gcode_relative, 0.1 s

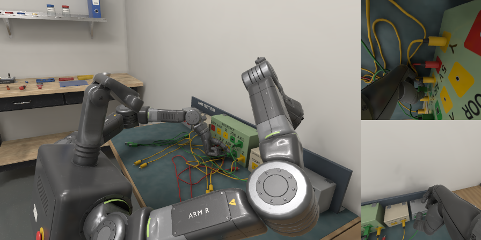R 619 -236 272, 37 37 -85, 72 -70 0, 14, tips 17 26 106, 17 67 108, 6 44 74, -10 41 66, -22 39 60. L 690 9 38, 49 -84 -21, 21 -12 97, 0, tips 8 -36 124, 17 -58 127, 6 -45 62, -10 -43 55, -22 -42 51. Base. Camera -40 -573 531, 58 74 -35, 79 -61 2

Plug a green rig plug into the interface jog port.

T1 G91 G1 X0.0 Y0.0 Z0.0 A0.0 B0.0 C0.0 S13.7
T2 G91 G1 X0.0 Y0.0 Z0.0 A0.0 B0.0 C0.0 S0.0
